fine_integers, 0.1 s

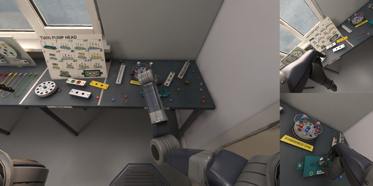R 603 -81 61, 6 -4 -100, 87 -49 7, 0, tips 18 37 106, 19 52 108, 6 45 67, -10 41 59, -22 40 54. L 316 470 311, 0 0 -100, -100 0 0, 72, tips 15 12 123, 15 -106 124, 6 -44 75, -10 -40 66, -21 -39 60. Base. Head 0 52. Camera 108 2 635, 62 0 -79, 0 -100 0
60333,-8094,6098,26574,15517,482,0,1786,3690,10583,1933,5243,10796,643,4451,6660,-967,4146,5945,-2159,4027,5359,31649,47017,31081,22193,-22194,-2,7192,1513,1229,12299,1543,-10556,12377,597,-4371,7463,-1008,-4020,6648,-2132,-3913,6005,0,0,0,10,9066

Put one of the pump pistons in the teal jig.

60255,-8468,5612,26336,15380,723,0,1842,3951,10453,1978,5042,10661,642,4458,6661,-980,4092,6013,-2102,4042,5416,31667,47036,31065,22192,-22191,-2,7149,1501,1200,12308,1565,-10567,12420,588,-4286,7512,-1015,-4017,6672,-2107,-3917,6008,23,21,-1,16,9066
